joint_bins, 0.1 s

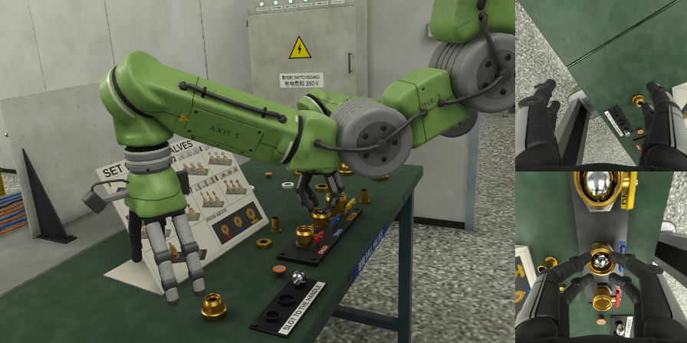R joints -3 -24 51 72 138 122 -38, 426 -178 81, 0 0 -100, -100 0 0, 24, tips 19 -20 147, 18 20 146, -18 19 146, -18 -20 146. L joints 35 -15 67 62 118 151 -128, 414 433 215, 0 0 -100, 86 -51 0, 126, tips 18 74 147, 18 -74 147, -18 -74 147, -18 74 147. Torso joints 847. Base. Camera -11 891 532, 48 -83 -29, -88 -48 -8

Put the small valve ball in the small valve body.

128 128 128 128 128 128 128 108 128 123 128 128 133 128 128 133 128 128 123 128 128 128 128 128 128 128 128 255 128 128 128 128 128 128 128 128 128 128 128 128 128 128 128 128
